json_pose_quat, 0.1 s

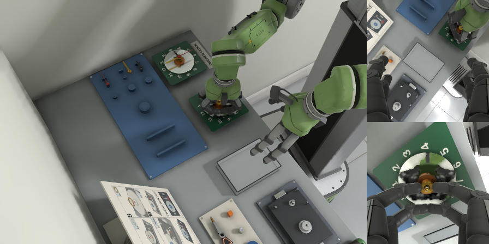R 373 -24 36, 0 0 -100, -93 38 0, 14, tips 18 -16 130, 18 14 131, -18 6 127, -18 -7 127. L 346 164 212, 31 -29 -91, -71 -70 -2, 126, tips 18 74 147, 18 -74 147, -18 -74 147, -18 74 147. Base. Camera 718 499 1054, -20 -45 -87, -92 39 1
{"right": {"position": [0.373, -0.024, 0.036], "rotation": [0.001, 0.559, -0.829, 0.000], "gripper": 0.014, "thumb": [0.018, -0.016, 0.130], "index": [0.018, 0.014, 0.131], "middle": [-0.018, 0.006, 0.127], "ring": [-0.018, -0.007, 0.127]}, "left": {"position": [0.346, 0.164, 0.212], "rotation": [0.074, 0.901, -0.377, 0.201], "gripper": 0.126, "thumb": [0.018, 0.074, 0.147], "index": [0.018, -0.074, 0.147], "middle": [-0.018, -0.074, 0.147], "ring": [-0.018, 0.074, 0.147]}, "base": [0.000, 0.000, 0.000]}

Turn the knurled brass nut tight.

{"right": {"position": [0.380, -0.029, 0.035], "rotation": [0.001, 0.342, -0.940, 0.000], "gripper": 0.000, "thumb": [0.018, -0.010, 0.127], "index": [0.018, 0.003, 0.125], "middle": [-0.018, 0.004, 0.125], "ring": [-0.018, -0.004, 0.126]}, "left": {"rotation": [0.074, 0.901, -0.377, 0.200]}}
